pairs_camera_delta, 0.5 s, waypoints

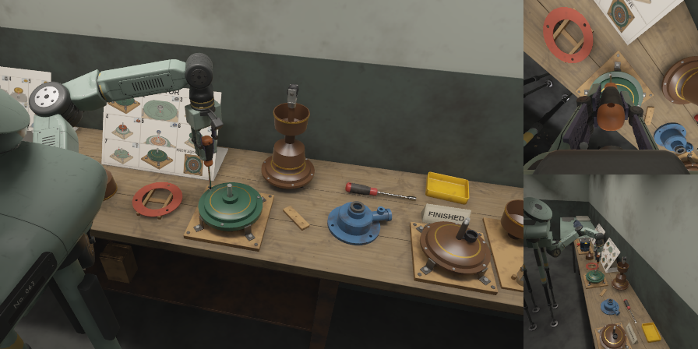R -158 -73 1177, -1 76 65, 81 -38 45, 31. Base. Camera 934, 1 -76 -65

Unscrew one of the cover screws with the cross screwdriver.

position x=+0 y=+1 z=+3 rotation rx=+0.5 ry=-49.8 rz=-42.8 grip=-9 | base forward=+0 left=+0 turn_left=+0.0
